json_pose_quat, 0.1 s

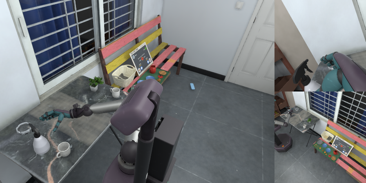R 585 74 900, 18 92 -34, 97 -10 23, 96, tips 15 -13 123, 21 105 124, 4 106 126, -13 103 122, -28 96 106. Base. Camera -186 523 1771, 33 -71 -62, -88 -47 7
{"arm": {"position": [0.585, 0.074, 0.900], "rotation": [0.309, -0.565, -0.594, -0.483], "gripper": 0.096, "thumb": [0.015, -0.013, 0.123], "index": [0.021, 0.105, 0.124], "middle": [0.004, 0.106, 0.126], "ring": [-0.013, 0.103, 0.122], "little": [-0.028, 0.096, 0.106]}, "base": [0.000, 0.000, 0.000]}

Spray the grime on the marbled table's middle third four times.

{"arm": {"position": [0.585, 0.074, 0.899], "thumb": [0.015, -0.009, 0.124], "index": [0.021, 0.102, 0.125], "middle": [0.004, 0.102, 0.126], "ring": [-0.013, 0.103, 0.121], "little": [-0.028, 0.102, 0.104]}}
